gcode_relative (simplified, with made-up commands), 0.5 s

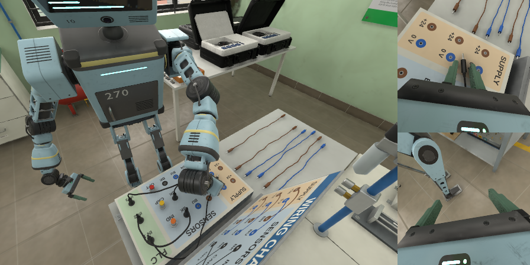R 74 -374 481, 27 63 -73, 90 -44 -5, 110. L 564 190 891, -26 59 -76, 91 41 0, 27. Base. Camera 873 -62 1512, -64 35 -69, 46 89 3

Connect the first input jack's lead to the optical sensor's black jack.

T2 G91 G1 X0.2 Y-0.6 Z-0.4 A0.0 B0.1 C0.1 S0.0
